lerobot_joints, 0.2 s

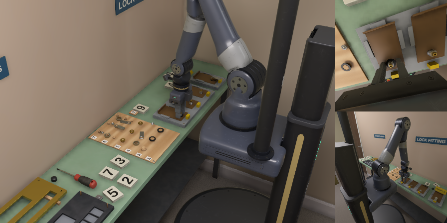R joints 10 42 123 0 15 -8, 331 -46 24, -1 0 -100, -3 -100 0, 30. Torso joints 473. Base. Camera -260 1253 1008, 37 -74 -57, -89 -46 2
{"j1.pos": 9.7, "j2.pos": 41.8, "j3.pos": 123.4, "j4.pos": -0.2, "j5.pos": 15.4, "j6.pos": -7.9, "grip.pos": 28, "t1.pos": 473.0, "forward.pos": 0.0, "left.pos": 0.0, "turn_left.pos": 0.0}

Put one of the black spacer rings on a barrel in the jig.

{"j1.pos": 9.7, "j2.pos": 41.7, "j3.pos": 123.5, "j4.pos": -0.2, "j5.pos": 15.5, "j6.pos": -7.9, "grip.pos": 32, "t1.pos": 473.0, "forward.pos": 0.0, "left.pos": 0.0, "turn_left.pos": 0.0}
